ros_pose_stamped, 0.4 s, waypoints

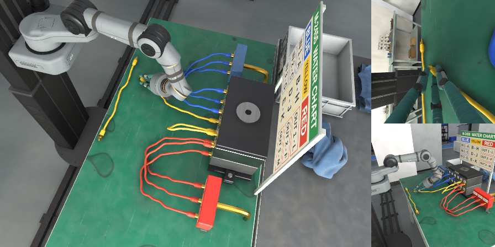R 393 106 23, -69 43 -58, 70 58 -41, 21. Base. Camera 717 -647 1081, -6 48 -88, 97 23 6
pose: {position: {x: 0.3934, y: 0.1063, z: 0.0230}, orientation: {x: -0.459, y: -0.761, z: -0.008, w: 0.459}}
gripper: {position: 0.0208}
base: {forward: 0.0000, left: 0.0000, turn_left: 0.000}

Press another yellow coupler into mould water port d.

pose: {position: {x: 0.4309, y: 0.0793, z: 0.0835}, orientation: {x: -0.583, y: -0.670, z: -0.085, w: 0.451}}
gripper: {position: 0.0099}
